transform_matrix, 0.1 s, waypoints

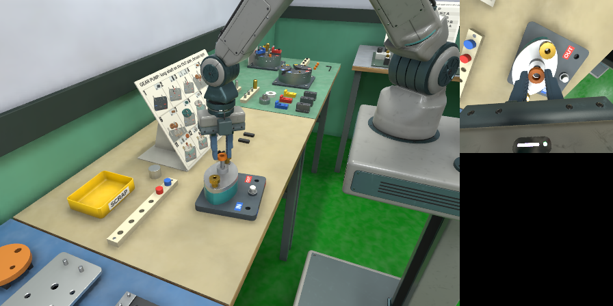R 477 203 121, 0 0 -100, -78 -62 0, 26. Base. Camera 177 831 550, 34 -78 -52, -92 -40 0
matrix: 0.623 -0.783 0.001 0.477 -0.783 -0.623 -0.002 0.203 0.002 0.000 -1.000 0.121; gripper: 0.026
base: 0.000 0.000 0.000

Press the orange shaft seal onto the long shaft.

matrix: 0.624 -0.782 0.001 0.476 -0.782 -0.624 0.001 0.204 -0.001 -0.001 -1.000 0.118; gripper: 0.018
